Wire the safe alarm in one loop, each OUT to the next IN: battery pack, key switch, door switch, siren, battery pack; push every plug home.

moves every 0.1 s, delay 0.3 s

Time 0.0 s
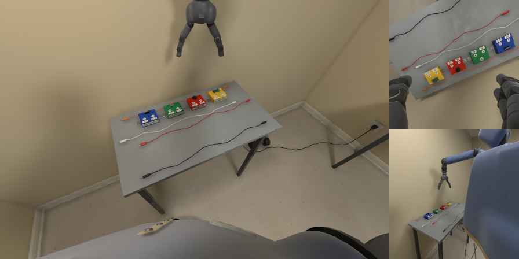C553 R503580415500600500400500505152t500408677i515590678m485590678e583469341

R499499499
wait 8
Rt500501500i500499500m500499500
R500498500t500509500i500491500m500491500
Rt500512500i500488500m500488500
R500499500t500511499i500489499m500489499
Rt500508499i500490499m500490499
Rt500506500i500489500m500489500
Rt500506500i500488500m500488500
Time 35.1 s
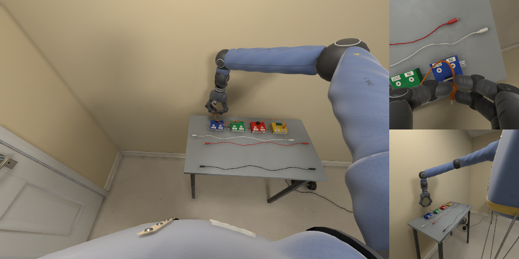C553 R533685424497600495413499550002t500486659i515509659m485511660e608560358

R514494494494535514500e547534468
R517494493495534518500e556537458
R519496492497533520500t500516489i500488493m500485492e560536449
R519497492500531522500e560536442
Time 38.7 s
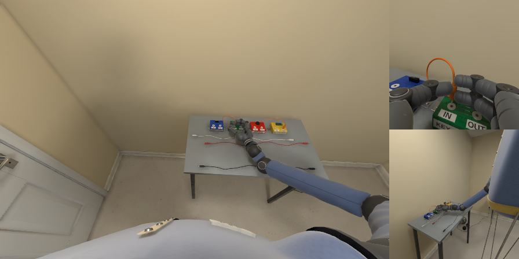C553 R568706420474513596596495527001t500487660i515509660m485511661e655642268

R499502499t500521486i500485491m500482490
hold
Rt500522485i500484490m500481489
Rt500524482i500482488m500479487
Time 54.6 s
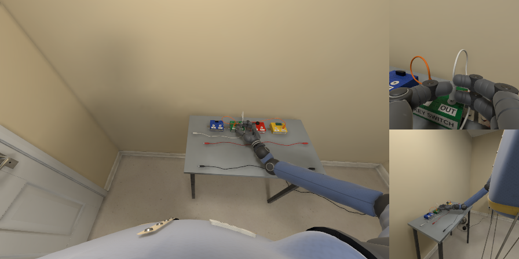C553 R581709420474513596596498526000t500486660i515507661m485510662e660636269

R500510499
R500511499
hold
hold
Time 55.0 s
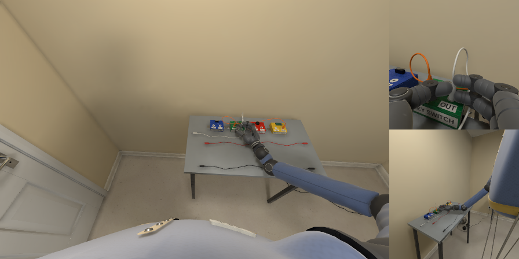C553 R581710421474512596597498526000t500486660i515507661m485510662e659637269

R499500499499500500500
R499500499499500499500t500527480i500480486
R499501499t500519485i500487490m500483488
Rt500504495i500502497m500499495
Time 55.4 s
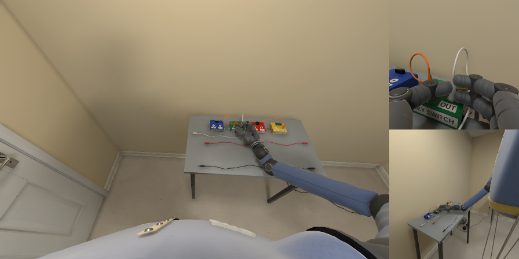C553 R581710421474512596596498526000t500486660i515507661m485510662e659638270

Rt500493500i500513500m500509498
Rt500491500i500514500m500511498
Rt500490501i500513501m500511500
R500498499t500496499i500505500m500508500
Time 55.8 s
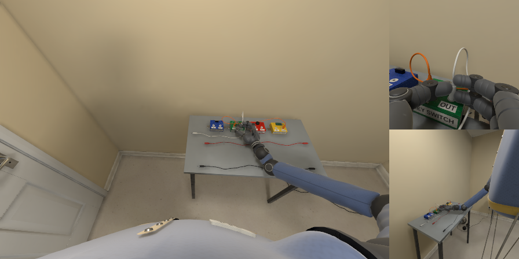C553 R580710420474512596596497526001t500486659i515508660m485511661e659637268

Rt500500499i500501500m500506501
Ri500499500
Rm500499501
Rm500497500
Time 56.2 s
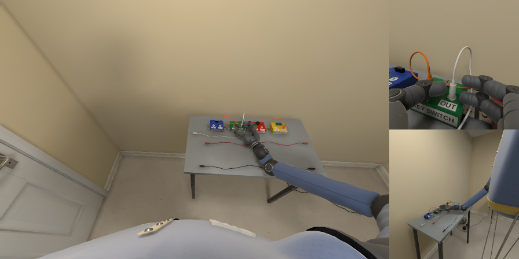C553 R581711420474513596596497526023t500476659i515522660m485522659e659637268

hold
Rm500498500
R499498498m500498500
R500497494
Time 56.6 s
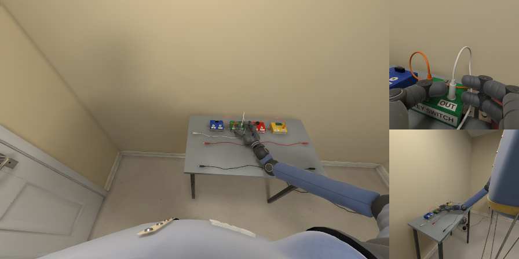C553 R581711420474513596596497526022t500477658i515521660m485523660e659637268

R502495489499498500500
R504490482497495499500
R506484477495491498500
R506477476492484497500e537449494
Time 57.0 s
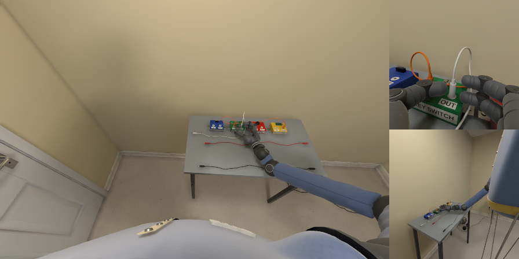C553 R581710418474513596596497527021t500477658i515521660m485521660e660637267

R504473479490478495500e539437499
R502473483488474493500
R499475487487473492500
R498476491488473491500
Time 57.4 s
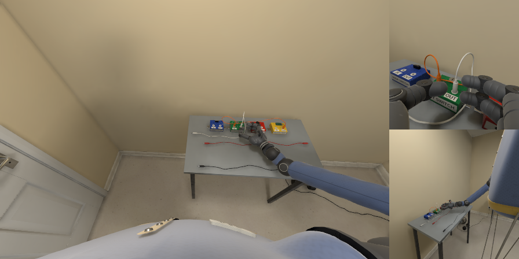C553 R583703409459522588590497542021t500477658i515521660m485520660e670623263

R496479494489474490500
R494481495490475490500
R493482497492475489500
R491482499493475489500
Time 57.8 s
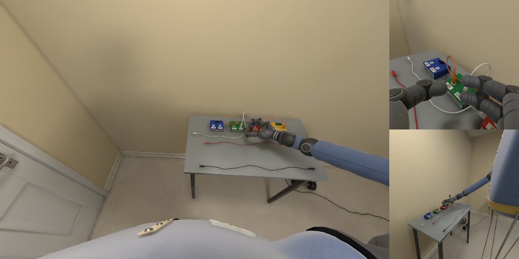C553 R582694404435541563569497573021t500477658i515521660m485520660e681601266

R489484500493475488500
R486485500494475487500
R484486501495475487500
R481486501497473486500
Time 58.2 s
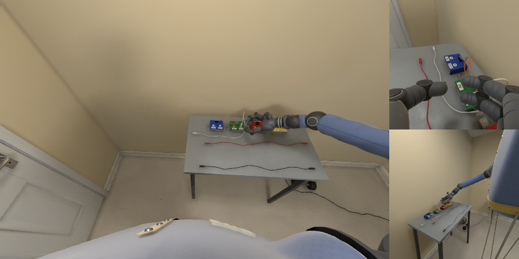C553 R578688401425559530535497594021t500477658i515521660m485520660e680589282

R478487502498471485500
R475488503499469484500e458471572
R471488503502465483500
R469489504504463483500
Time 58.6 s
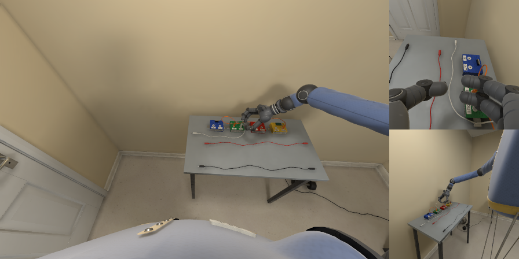C553 R571683401432574500497497600021t500477658i515521660m485520660e670582304

R466491504506462484500
R464494503508460485500e435468564
R462496503509459486500e434470555
R462497504511459488500e437473547
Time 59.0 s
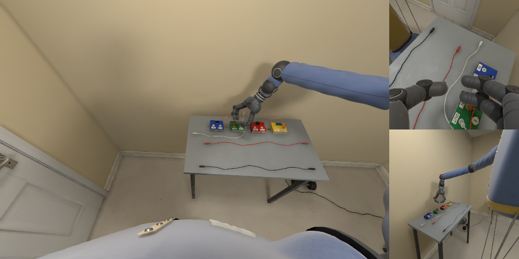C553 R561680401453585478454497589021t500477658i515521660m485520660e655572326

R461498503512458491500e443477537
R461499503512457494500e448483531
R461502502512457496500e456491523
R462504502512457498500e462492519
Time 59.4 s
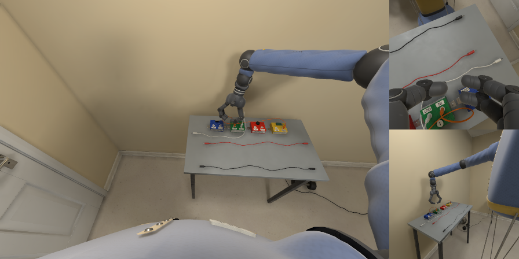C553 R547680402484595473412498547021t500477658i515521660m485520660e630559347

R463505502511457501500e469491515
R462506502510456503500e474492511
R463510501509456504500e478497509
R463512502509456505500e482499507
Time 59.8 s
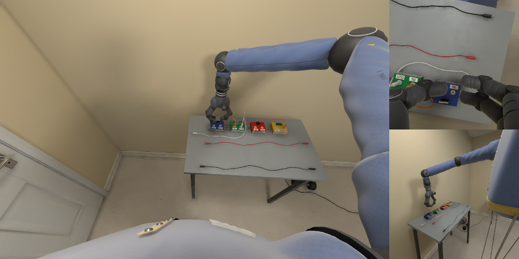C553 R530681404502599488403499476021t500477658i515521660m485520660e609552359

R464518502507455507500e485504506
R465523502505456507500
R468531503504459507500
R471538503503464507500
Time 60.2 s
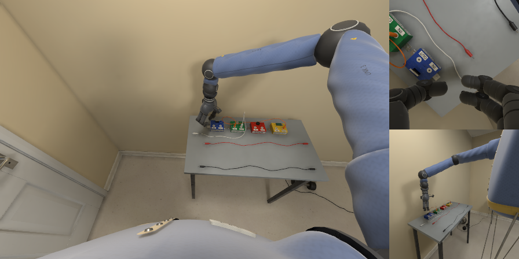C553 R516687406500600500432500426021t500477658i515521660m485520660e602550362

R480538502502475506500e486524503
R488535500501485504500e487521502
R495527499501493502500
R498519498
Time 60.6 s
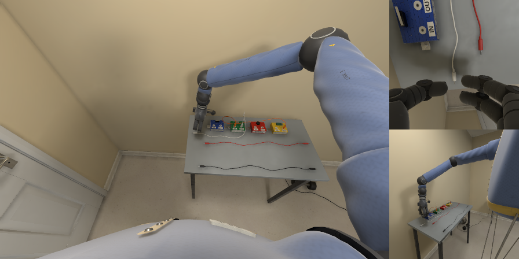C553 R502703407490599501487499401021t500477658i515521660m485520660e592558364

R500509499
hold
hold
hold
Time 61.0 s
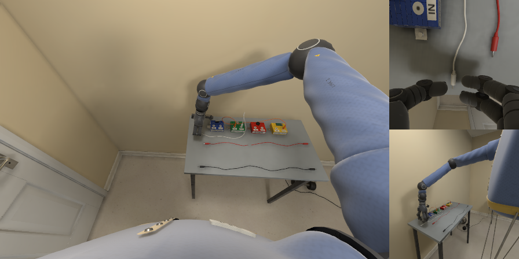C553 R501713407488599501494500400021t500477658i515521660m485520660e589563364

R499504500
R499511500
R499515500
R499515500
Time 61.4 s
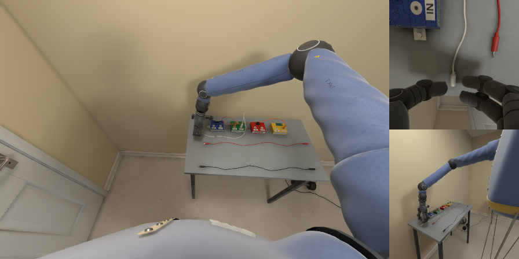C553 R501713407488599501493500400021t500477658i515521660m485520660e589564364

R499514499
R499511499
R499508500
R499505499
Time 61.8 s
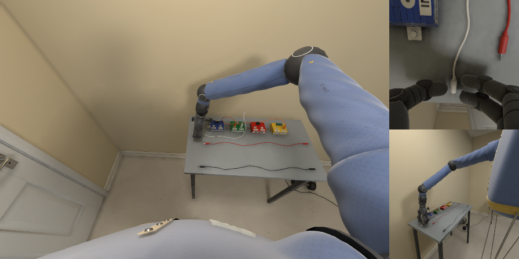C553 R501720407488599500493500400021t500477658i515521660m485520660e588568364

R499502499
hold
hold
hold
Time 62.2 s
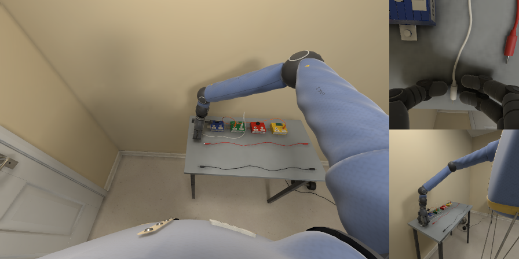C553 R501724408488599501493500400021t500477658i515521660m485520660e587572364

hold
hold
R499500498i500500501
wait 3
Rt500505500i500496501m500495500
hold
Ri500496500m500495500
Rt500503500i500495500m500495500
